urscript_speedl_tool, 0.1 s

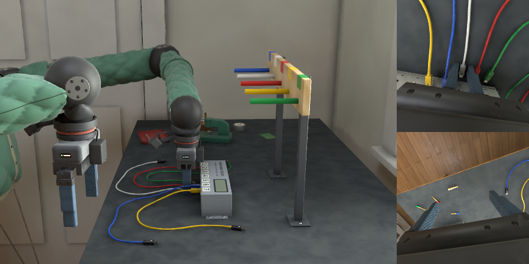R -202 355 786, 0 100 0, 8 0 100, 110. L -34 515 1239, 0 100 0, -1 0 100, 20. Camera 528, 0 28 96, 100 1 0

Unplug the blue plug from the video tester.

speedl(in_tool([0.000, 0.000, 0.000, 0.00, 0.00, 0.00]), a=5) # right
rq_move(0) # right
speedl(in_tool([-0.001, 0.000, -0.100, 0.00, 0.00, 0.00]), a=5) # left
rq_move(209) # left
